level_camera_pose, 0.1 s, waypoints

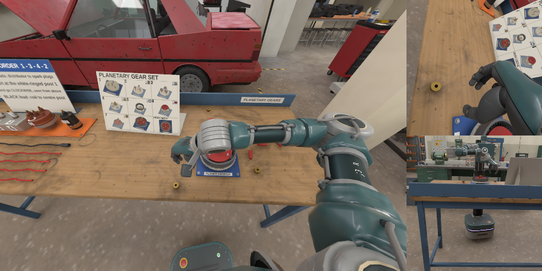R -69 444 261, 0 100 1, -86 0 51, 39, tips 15 20 124, 24 74 126, 6 74 126, -10 40 66, -21 39 59. Base. Head -9 48. Camera 1390, 0 74 67, 100 0 0
R483611315500600501414500551039t500500500i500500500m500500500r500500500l500500500 B500500500 E500500

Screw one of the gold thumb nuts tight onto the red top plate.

R475614308500600500408500539039 B500500499
